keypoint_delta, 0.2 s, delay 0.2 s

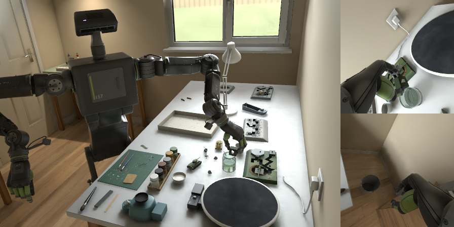R -569 665 811, 0 100 1, 27 1 -96, 12, tips 15 28 124, 15 66 125, 7 43 74, -10 40 66, -22 39 59. L 243 677 1072, 4 99 15, -89 -3 45, 28, tips 14 -24 124, 23 -67 125, 7 -67 125, -10 -43 56, -22 -42 51. Base. Camera 1567, -3 41 91, 100 7 0

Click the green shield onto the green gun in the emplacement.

R500500500t500500500i500500500m500500500r500500500l500500500 L575518428523494522500492543t504466487i499519493m498517493r500500499l501501501 B500500500
